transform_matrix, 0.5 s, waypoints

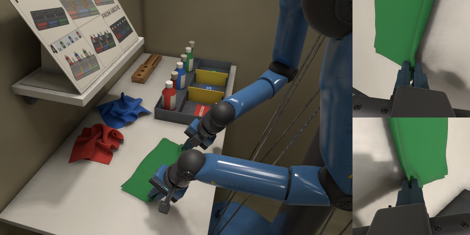R 324 -51 33, 49 -11 -87, 85 -19 50, 3. L 374 176 33, 49 -11 -87, -85 18 -50, 10. Base. Camera 213 625 704, 17 -77 -62, -97 -24 3
right matrix: 0.215 0.847 0.486 0.324 0.977 -0.187 -0.107 -0.051 0.000 0.497 -0.867 0.033; gripper: 0.003
left matrix: -0.213 -0.847 0.487 0.374 -0.977 0.185 -0.107 0.176 0.001 -0.498 -0.867 0.033; gripper: 0.010
base: 0.000 0.000 0.000

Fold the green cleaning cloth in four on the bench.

right matrix: 0.216 0.831 0.512 0.307 0.976 -0.185 -0.112 -0.048 0.001 0.524 -0.852 0.020; gripper: 0.005
left matrix: -0.214 -0.829 0.517 0.356 -0.977 0.182 -0.114 0.179 0.000 -0.529 -0.849 0.021; gripper: 0.008
